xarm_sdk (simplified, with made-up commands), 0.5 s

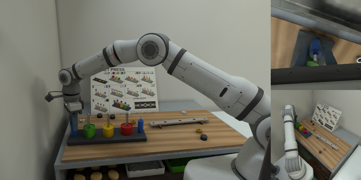R 482 565 78, 0 0 -100, 94 34 0, 35. Base. Camera -292 488 469, 93 -24 -29, -24 -97 3
arm.set_servo_cartesian([481.6, 565.3, 77.6, -180.0, -0.1, 109.6])
arm.set_gripper_position(268)
base.move(0.0, 0.0, 0.0)

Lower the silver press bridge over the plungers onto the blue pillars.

arm.set_servo_cartesian([481.9, 554.5, 143.1, -180.0, -0.1, 109.3])
